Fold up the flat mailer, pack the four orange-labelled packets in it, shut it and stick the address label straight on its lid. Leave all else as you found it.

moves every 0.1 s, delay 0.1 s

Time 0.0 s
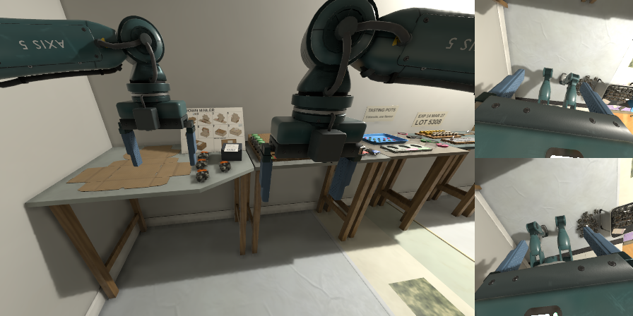C525 R523541307500600501600500504110e594500287 L456539332500600501600500504110e401497282 E498525

hold
R500498500 L500498500
R500494500e500494500 L500494500e500494500
R500488500e500487500 L500488500e500487500
R500483500e500482500 L500482500e500482500
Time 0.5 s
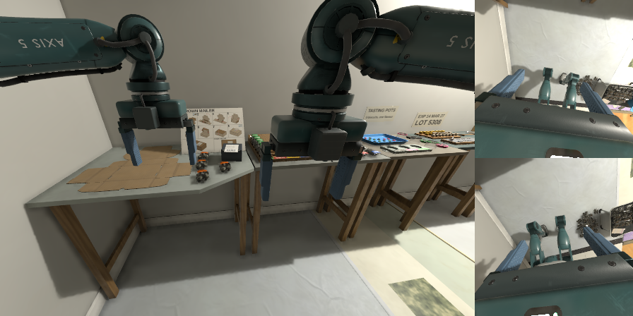C525 R523541307500600501600500504110e594500287 L456539332500600501600500504110e402498282 E498525

R500478500e500480500 L500478500e501480500
R500475500e499479500 L500475500e501479500
R500477500e500479500 L500477500e501479500
R500478500e500479500 L500478500e500479500
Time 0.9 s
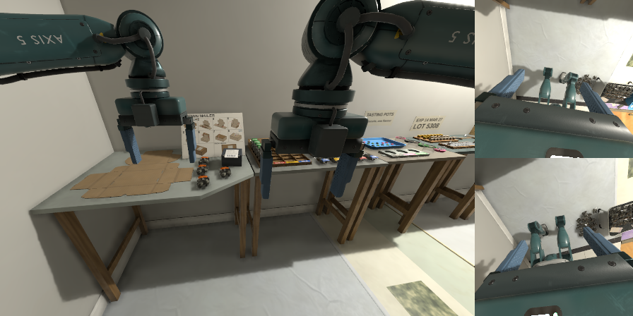C525 R523539307500600501600500504110e594500287 L456537332500600501600500504110e402498282 E498525

R500479500e500479500 L500479500e500479500
R500479500e500479500 L500480500e500479500
R500479500e500479500 L500480500e500479500
R500479500e500479500 L500479500e500479500
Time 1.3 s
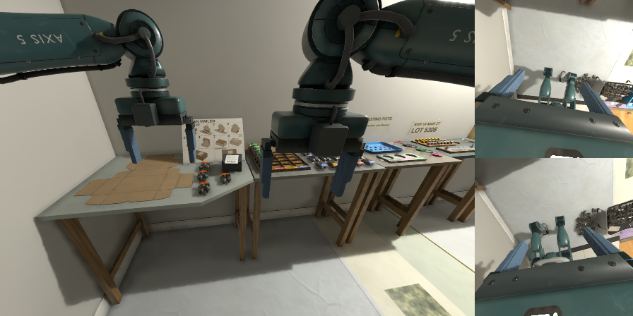C525 R523539307500600501600500504110e594500287 L456537332500600501600500504110e402498282 E498525

R500480500e500479500 L500479500e500479500
R500480500e500479500 L500480500e500479500
R500480500e500479500 L500481500e500480500
R500480500e500480500 L500480500e500480500
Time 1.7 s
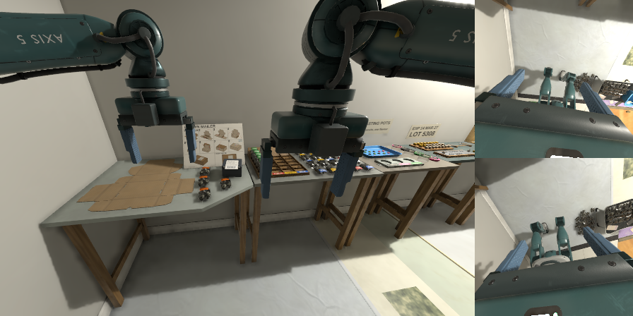C525 R523539307500600501600500504110e594500287 L456537332500600501600500504110e402498282 E498525

R500481500e500480500 L500480500e500480500
R500481500e500480500 L500480500e500480500
R500480500e500480500 L500480500e500480500
R500482500e500481500 L500483500e499481500
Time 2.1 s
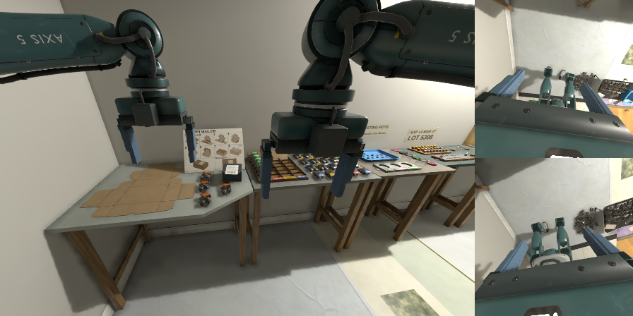C525 R523539307500600501600500504110e594500287 L456537332500600501600500504110e402498282 E498525

R500487500e501483501 L500488500e498483501
R500494500e501490501 L500494500e498490501
hold
hold
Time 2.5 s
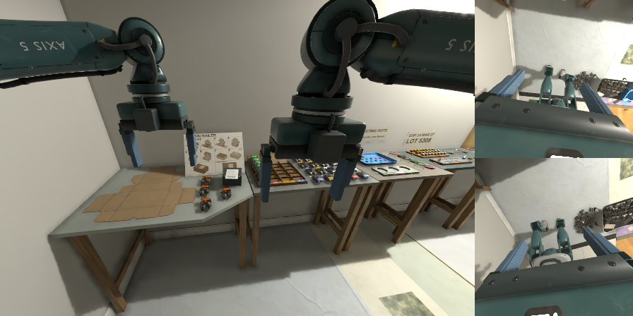C524 R523541307500600501600500504110e594500287 L456539332499600501600500504110e401497282 E498525

hold
hold
R503502500500503500500
R517515500500517500500
R532529499500533500500
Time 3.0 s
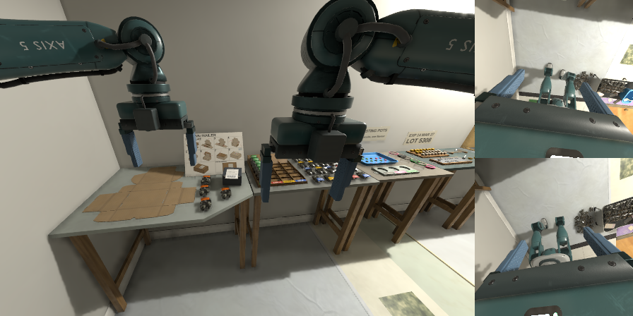C524 R523542307500600501600500502110e594500287 L456539332500600501600500504110e401497282 E498525

R540536498500540500500e534517479
R540536498500541500500e533518477
R539535498500541500500e531522477
R539536498499541499500e529524477
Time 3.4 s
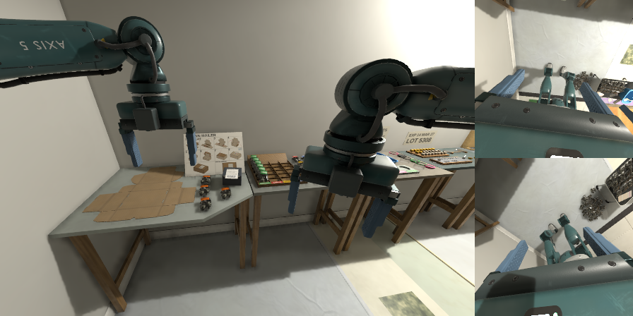C525 R539556307500600501586501450110e608507279 L456539332500600501600500504110e401497282 E498525

R540536498499542499500
R540536498500542499500
R539536498500541499500
R536533498500538500500
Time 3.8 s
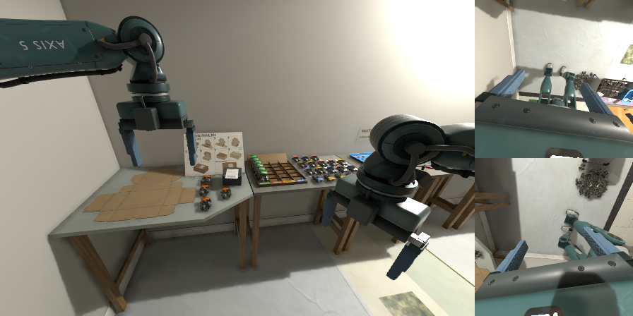C525 R556572306500600500540500408110e621520268 L456539332500600501600500504110e401497282 E498525

R522520499500524500500
R507506500
R500500500
hold
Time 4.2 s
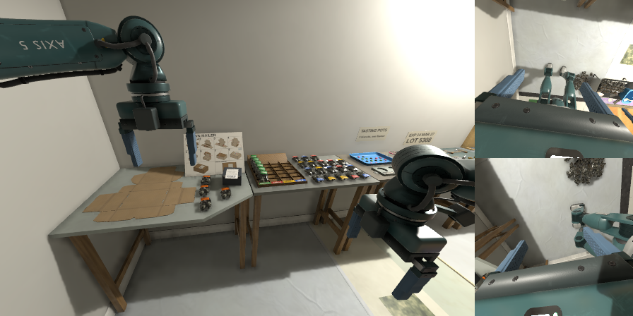C524 R566581306499600500504500400110e626529261 L456539332500600501600500504110e401497282 E498525

hold
L501500500500500499500
L504501499500498497500
L508502498499496495500
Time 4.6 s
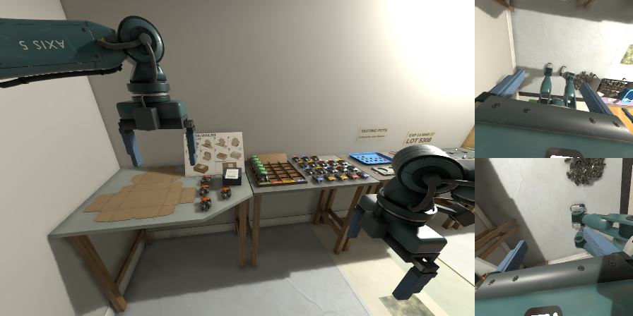C524 R566581306500600500504500400110e626529261 L456539332500600501600500504110e401497282 E498525

L513502498499495492500
L517502497498493489500e496502498
L521501496497491486500e495502497
L525499495496489483500e493504498
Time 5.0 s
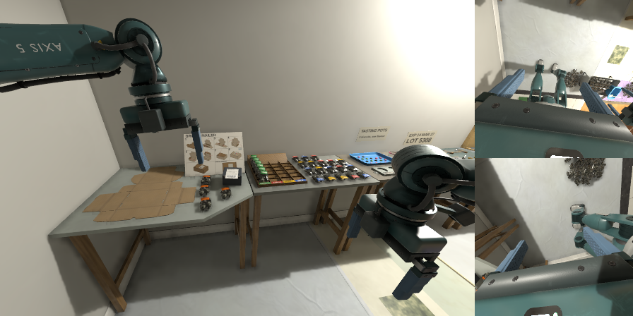C525 R566581306500600500504500400110e626529261 L462540331512599500599488512110e400498282 E498525

L529497494494486480500e491506499
L531493493491484478500e491507499
L533488494489482476500e490507498
L534483495486479474500e489508497
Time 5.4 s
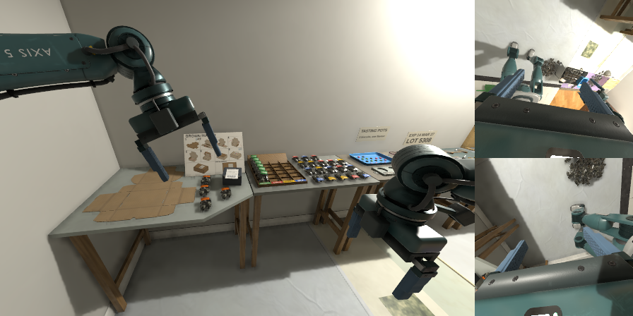C525 R566581306500600500504500400110e626529261 L474539328540591496587463533110e397501281 E498525

L533478496482477473500e488509497
L531472498479476471500e488510497
L527466502475474470500e487511496
L520462507470473469500e487512496
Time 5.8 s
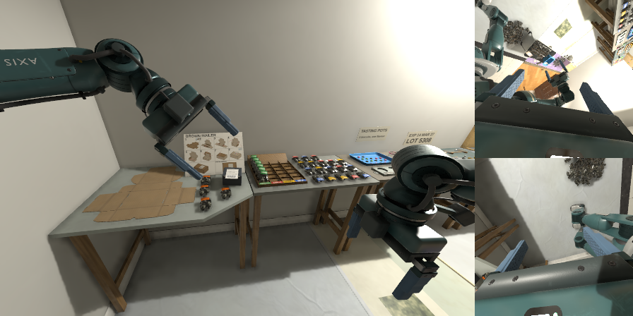C525 R566581306500600500504500400110e626529261 L489529327575566496549448570110e392504280 E498525

L513459513466473468500e486512495
L505459520463473468500e486512494
L496461526459473467500e486514494
L486466531456474466500e486514493
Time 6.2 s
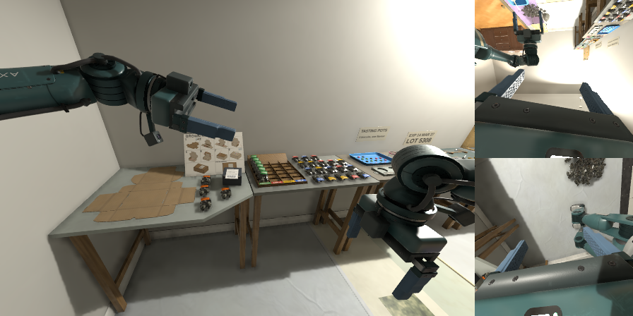C525 R566581306500600500504500400110e626529261 L495512332596525510494481598110e386509277 E498525

L476474536453474465500
L468484539451474465500
L461496540450475464500
L456510539450475464500
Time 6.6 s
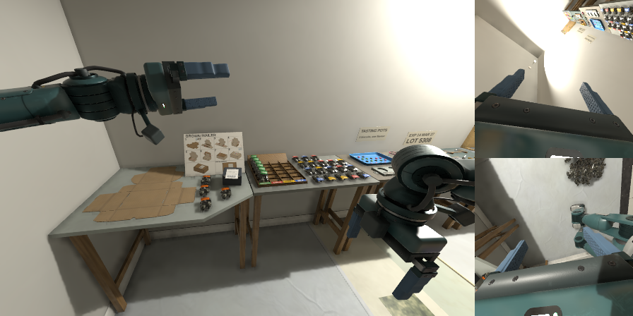C525 R566581306500600500504500400110e626529261 L485500347589492544468558575110e380514274 E498525

L452524535450475464500
L450537528450475465500
L450548518452475466500
L452557508453474468500
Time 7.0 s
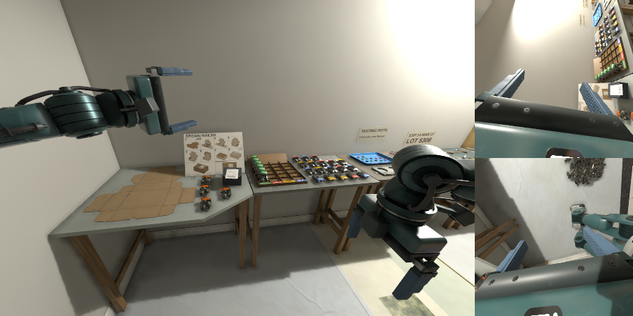C525 R566581306500600500504500400110e626529261 L465510362561498579500600502110e375521269 E498525

L455563498454473470500
L460564486456472473500
L465565475458472477500
L469563466460473480500
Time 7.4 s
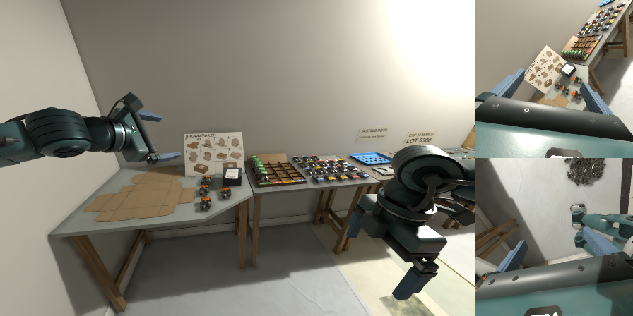C525 R566581306500600500504500400110e626529261 L445536361533536588554569452110e370527264 E498525

L472559459462474483500
L476553453464474487500
L480545449466475491500
L483538448469478493500
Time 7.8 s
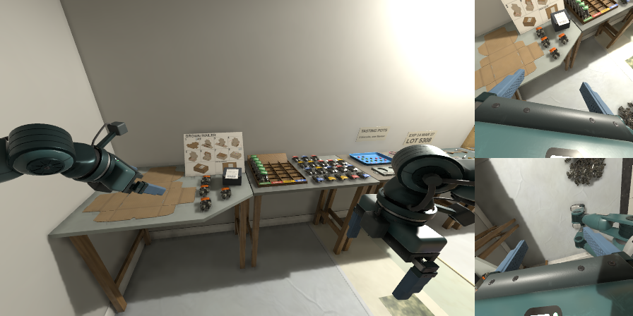C525 R566581306500600500504500400110e626529261 L433562343516574565587521455110e367531259 E498525

L485531450472480496500
L486524452474482498500
L489518455477484500500
L491513459481487501500
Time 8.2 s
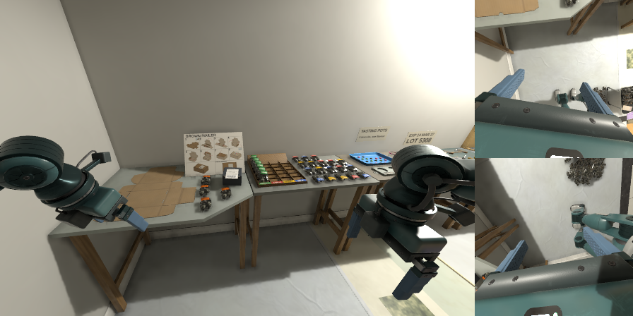C524 R566581306500600500504500400110e626529261 L426576321507595532598499481110e365534255 E498525

L492509466484489501500
L493506471486491502500
L495504478489493502500
L496503484492496501500
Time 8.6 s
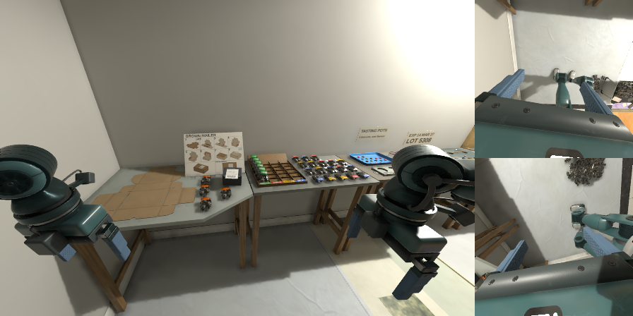C524 R566581306500600500504500400110e626529261 L422581305502600508600498499110e365535252 E498525

L498502490496498501500
L499500496498499501500
hold
L500500501
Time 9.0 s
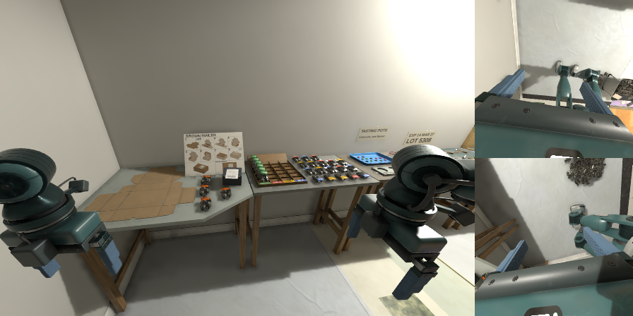C524 R566581306500600500504500400110e626529261 L421581300500600500600500504110e364535251 E498525

hold
hold
B505501503
B515503511
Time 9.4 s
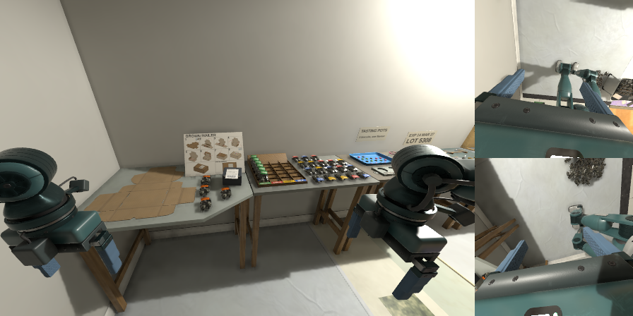C524 R566581306500600500504500400110e626529261 L421581300500600500600500504110e364535252 E498525

B529505522
B541507531
B551509538
B557511542
